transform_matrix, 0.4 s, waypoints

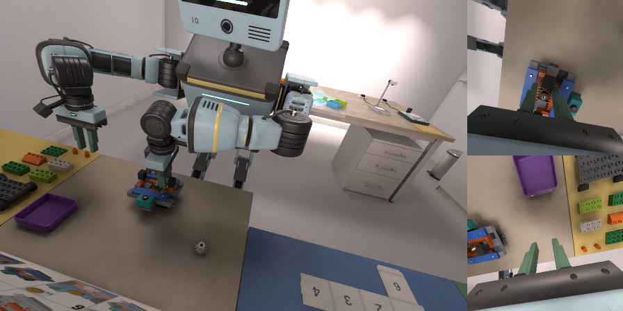R 454 -333 139, 1 0 -100, 0 -100 0, 28. L 453 -95 89, -16 -1 -99, 99 6 -16, 29. Base. Camera 923 126 514, -85 -7 -52, -18 97 17
right matrix: 1.000 -0.001 0.007 0.454 -0.001 -1.000 0.000 -0.333 0.007 0.000 -1.000 0.139; gripper: 0.028
left matrix: -0.061 0.986 -0.157 0.453 0.998 0.060 -0.008 -0.095 0.001 -0.158 -0.987 0.089; gripper: 0.029
base: 0.000 0.000 0.000

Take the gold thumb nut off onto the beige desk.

right matrix: 1.000 0.000 0.008 0.454 0.000 -1.000 0.002 -0.333 0.008 -0.002 -1.000 0.139
left matrix: -0.060 0.982 -0.176 0.450 0.998 0.060 -0.005 -0.094 0.006 -0.176 -0.984 0.069
